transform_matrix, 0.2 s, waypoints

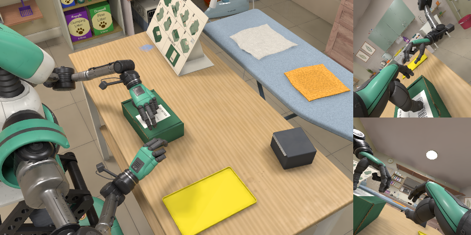R 414 -193 113, 86 32 -40, 41 3 91, 26, tips 15 26 124, 24 67 125, 6 67 125, -10 40 66, -22 39 60. L 432 -45 102, 11 -37 -92, 2 93 -37, 74, tips 16 -2 124, 24 -91 125, 6 -91 125, -10 -40 66, -22 -39 60. Base. Camera 131 -896 1026, 31 63 -71, 88 -47 -3
right matrix: -0.301 0.415 0.859 0.414 0.947 0.026 0.319 -0.193 0.110 0.910 -0.401 0.113; gripper: 0.026; thumb: 0.015 0.026 0.124; index: 0.024 0.067 0.125; middle: 0.006 0.067 0.125; ring: -0.010 0.040 0.066; little: -0.022 0.039 0.060
left matrix: -0.994 0.017 0.109 0.432 -0.024 0.930 -0.368 -0.045 -0.108 -0.368 -0.923 0.102; gripper: 0.074; thumb: 0.016 -0.002 0.124; index: 0.024 -0.091 0.125; middle: 0.006 -0.091 0.125; ring: -0.010 -0.040 0.066; little: -0.022 -0.039 0.060
base: 0.000 0.000 0.000

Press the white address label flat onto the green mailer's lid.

right matrix: -0.300 0.416 0.858 0.414 0.947 0.026 0.319 -0.193 0.110 0.909 -0.402 0.112; thumb: 0.015 0.025 0.124; little: -0.021 0.039 0.060
left matrix: -0.994 0.018 0.105 0.432 -0.022 0.930 -0.367 -0.045 -0.104 -0.368 -0.924 0.094; thumb: 0.015 -0.003 0.124; middle: 0.006 -0.091 0.126; little: -0.021 -0.039 0.060
